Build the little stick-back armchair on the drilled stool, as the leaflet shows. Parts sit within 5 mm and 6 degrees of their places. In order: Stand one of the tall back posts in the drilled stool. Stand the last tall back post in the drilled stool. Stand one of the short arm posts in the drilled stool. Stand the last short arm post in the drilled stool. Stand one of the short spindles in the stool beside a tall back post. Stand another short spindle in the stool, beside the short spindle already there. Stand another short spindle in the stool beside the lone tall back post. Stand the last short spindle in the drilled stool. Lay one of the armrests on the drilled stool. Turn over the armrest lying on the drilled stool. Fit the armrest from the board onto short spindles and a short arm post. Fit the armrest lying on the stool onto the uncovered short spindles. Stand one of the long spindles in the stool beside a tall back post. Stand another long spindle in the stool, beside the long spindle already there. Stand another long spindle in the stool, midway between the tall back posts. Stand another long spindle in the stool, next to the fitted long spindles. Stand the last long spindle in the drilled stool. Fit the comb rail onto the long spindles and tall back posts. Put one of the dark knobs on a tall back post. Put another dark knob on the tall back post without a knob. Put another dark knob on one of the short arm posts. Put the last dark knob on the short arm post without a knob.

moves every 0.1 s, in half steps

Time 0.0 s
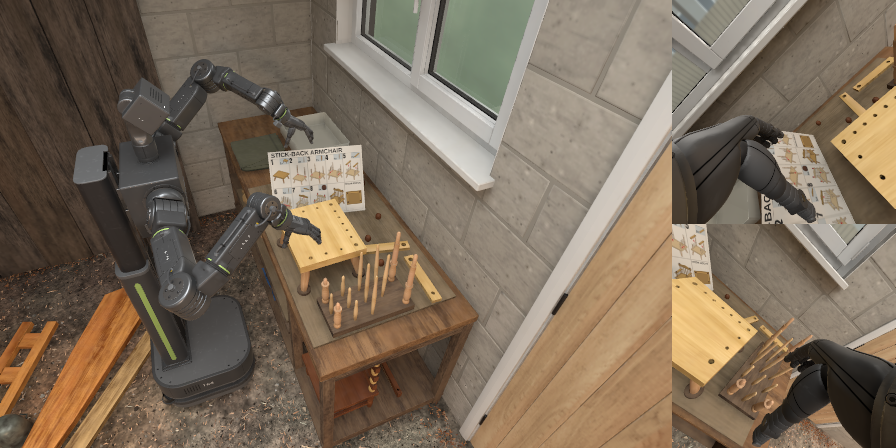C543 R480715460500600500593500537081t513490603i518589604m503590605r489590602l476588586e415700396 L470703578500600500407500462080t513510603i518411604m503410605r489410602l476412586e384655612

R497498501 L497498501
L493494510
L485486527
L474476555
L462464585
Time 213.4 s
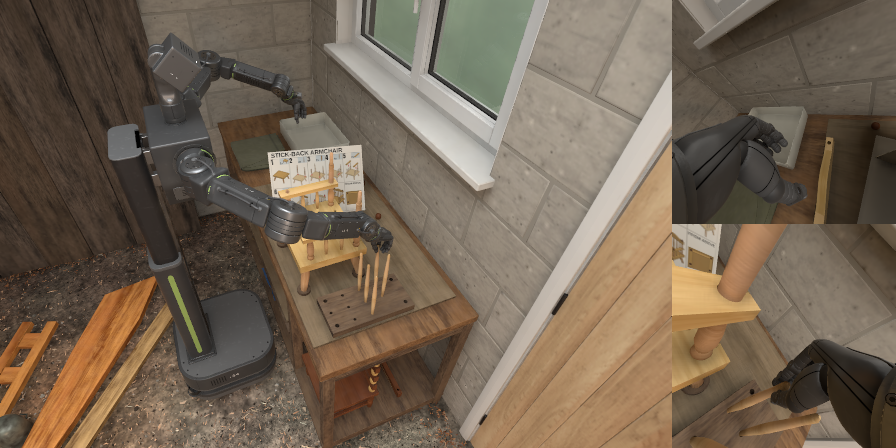C543 R544752491503600499572499569004t511528605i518544606m503546605r490539602l477541592e474673436 L465722662514598484463490407052t513493604i517428605m503428605r490428602l477426592e375660649

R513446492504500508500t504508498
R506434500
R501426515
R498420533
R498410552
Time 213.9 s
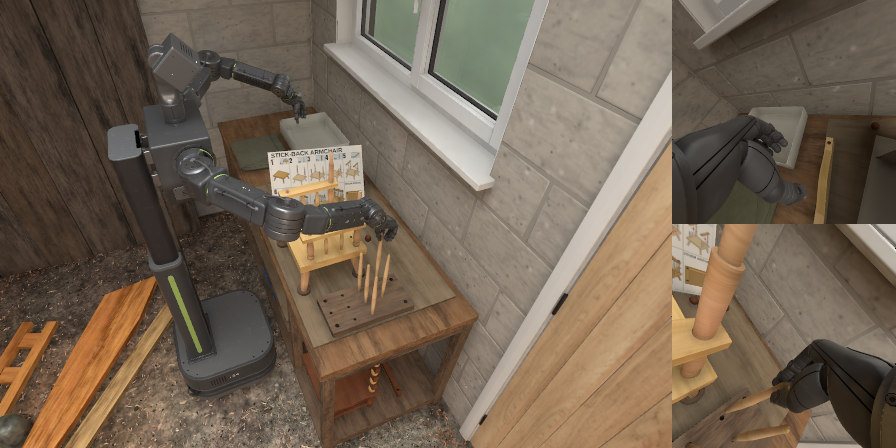C543 R546738494500600500572500569005t511528605i518544606m503546605r490539602l477541592e473670435 L465722662514598484463490407052t513493604i517428605m503428605r490428602l477426592e375660649

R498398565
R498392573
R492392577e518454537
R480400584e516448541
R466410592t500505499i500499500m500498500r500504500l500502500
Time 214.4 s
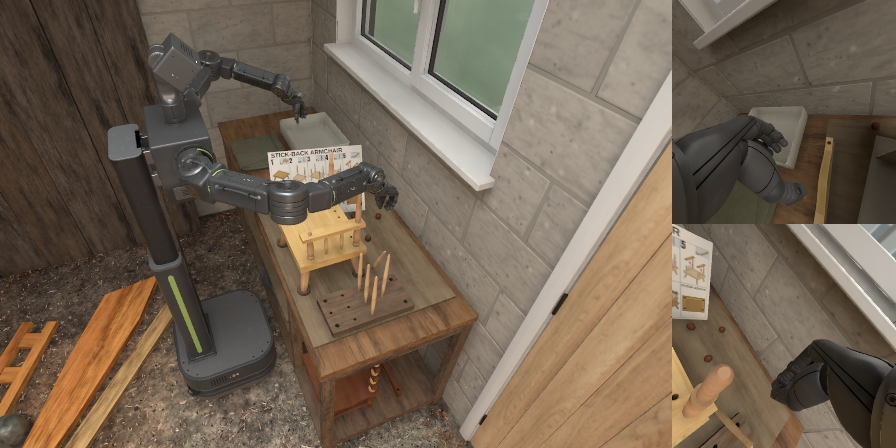C543 R545716510500600500573500569000t513532604i517540605m503546605r490539602l477541592e475661440 L465722662514598484463490407052t513493604i517428605m503428605r490428602l477426592e375660649

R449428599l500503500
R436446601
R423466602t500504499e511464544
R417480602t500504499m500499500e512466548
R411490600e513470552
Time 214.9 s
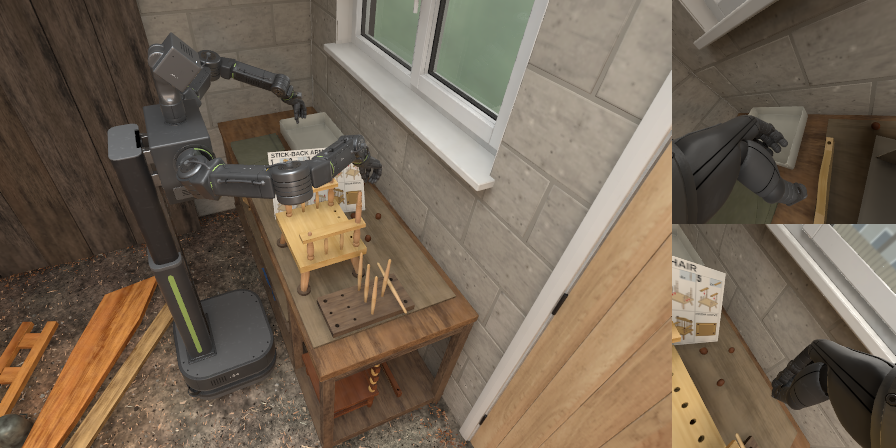C543 R531707532501600500573500569000t512533604i518542605m503544605r490542602l477544592e478652449 L465722662514598484463490407052t513493604i517428605m503428605r490428602l477426592e375660649

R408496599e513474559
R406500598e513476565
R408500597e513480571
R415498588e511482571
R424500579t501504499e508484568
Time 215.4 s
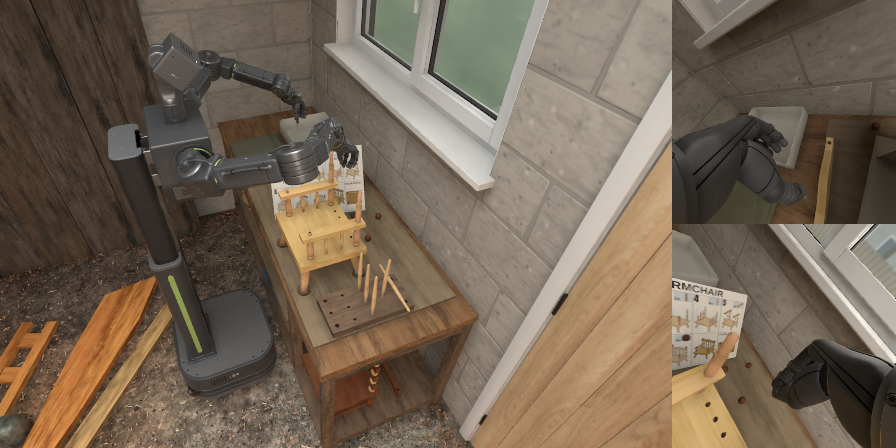C543 R512707552500600500573500569000t512534604i518542605m503544605r490543602l477544592e480647462 L465722662514598484463490407052t513493604i517428605m503428605r490428602l477426592e375660649

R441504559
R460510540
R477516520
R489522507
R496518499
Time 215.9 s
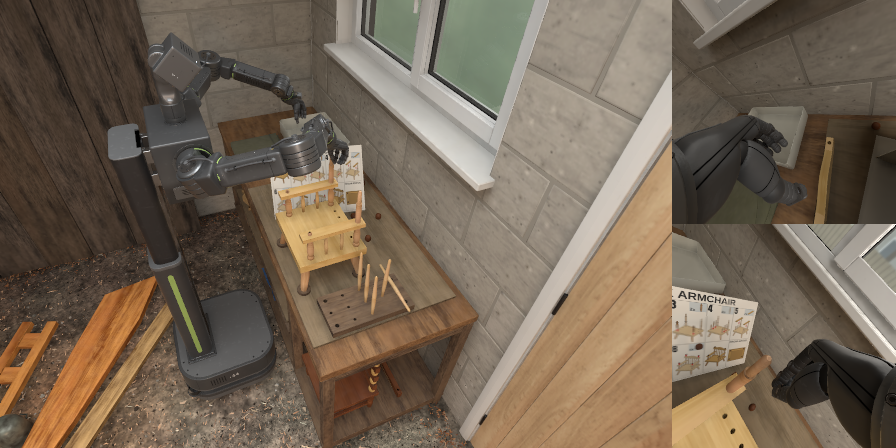C543 R505710560500600500572500569000t513534604i518542605m503544605r490543602l477544592e481646470 L465722662514598484463490407052t513493604i517428605m503428605r490428602l477426592e375660649

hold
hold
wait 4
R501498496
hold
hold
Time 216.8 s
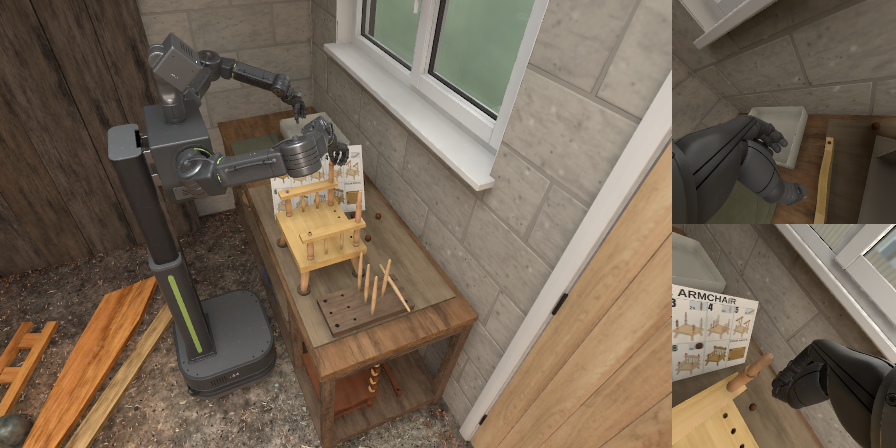C543 R505711560500600500572500569000t513534604i518542605m503544605r490543602l477544592e481647470 L465722662514598484463490407052t513493604i517428605m503428605r490428602l477426592e375660649

hold
R511498485
R524498470t500500499i500501500m500503500r500503501l499504500
R549498444t500493500i500511501m500509500r500509501l499508500
R568498425t500489500i501513500m500512500r500513500l499513500e494512446
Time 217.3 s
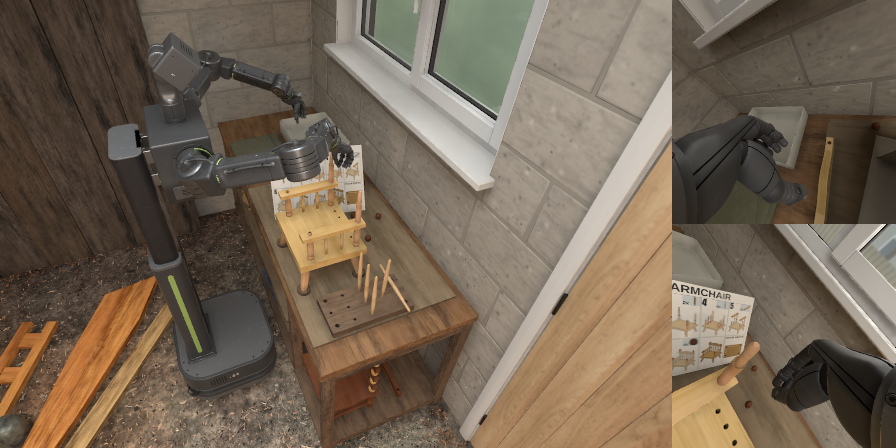C543 R511710554500600500572500569005t512531604i518547606m503549605r490548603l477549592e481648466 L465722662514598484463490407052t513493604i517428605m503428605r490428602l477426592e375660649

R583498411t500489501i500513500l500509500e492514439
R589500405i500507499r500507500l500507500e490514440
R588502402l501504500
R584508401
R579516397
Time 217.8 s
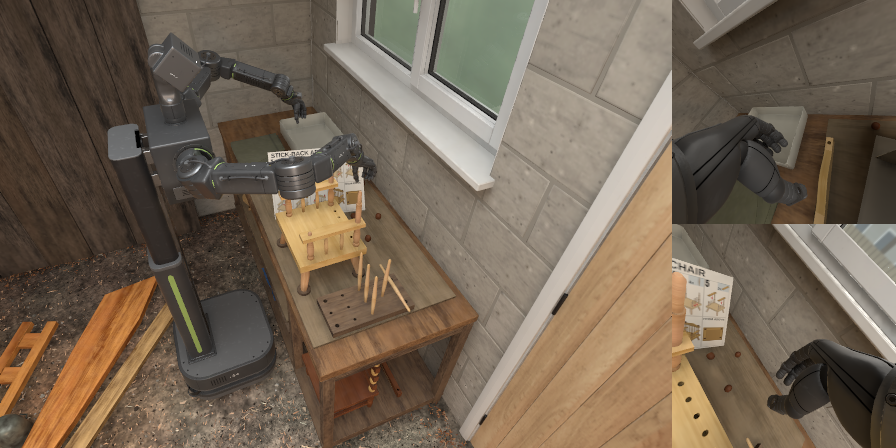C543 R529711535500600500572500569022t513522605i518557605m503556605r490557602l477559592e479651453 L465722662514598484463490407052t513493604i517428605m503428605r490428602l477426592e375660649

R573524395
R564534392
R556544392e488534458
R545554391
R539562391
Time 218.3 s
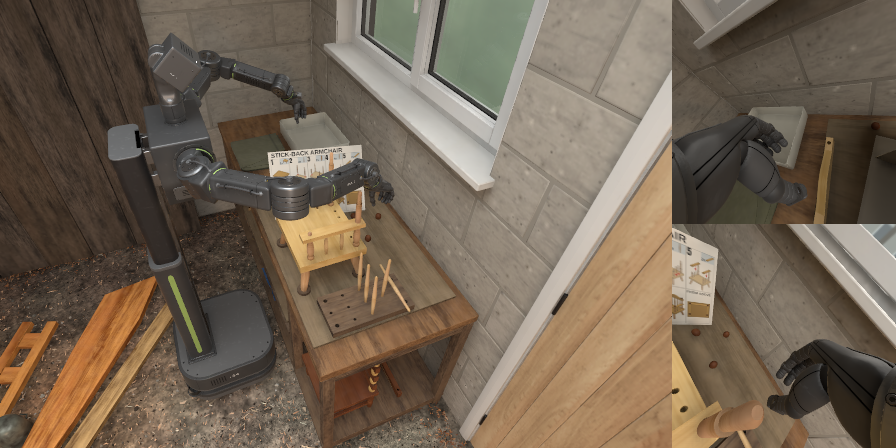C543 R542720512500600500572500569022t513522605i518557605m503556605r490557602l477559592e476659442 L465722662514598484463490407052t513493604i517428605m503428605r490428602l477426592e375660649

R533566391
R528570391
R526572393
R523572394
R522570400498500499500e495538488
